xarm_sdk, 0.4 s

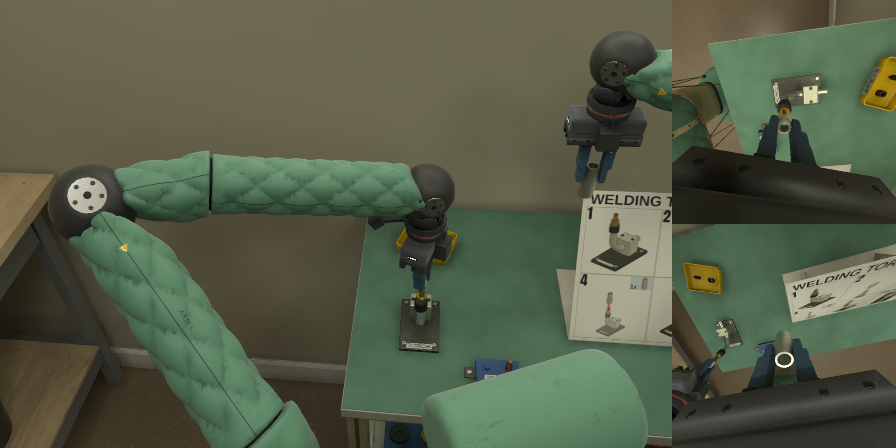R 611 -142 363, 0 0 -100, 0 -100 0, 24. L 512 130 187, 0 0 -100, 94 -34 0, 16. Camera -254 135 1038, 72 14 -68, 13 -99 -6
right.set_servo_cartesian([611.4, -142.5, 362.8, -180.0, 0.2, -0.1])
right.set_gripper_position(188)
left.set_servo_cartesian([512.2, 130.2, 186.8, -179.9, -0.2, 70.2])
left.set_gripper_position(127)

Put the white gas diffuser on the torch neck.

right.set_servo_cartesian([611.3, -142.6, 363.1, -179.9, 0.1, -0.1])
right.set_gripper_position(0)
left.set_servo_cartesian([511.9, 129.4, 174.7, -179.9, -0.2, 70.2])
left.set_gripper_position(0)
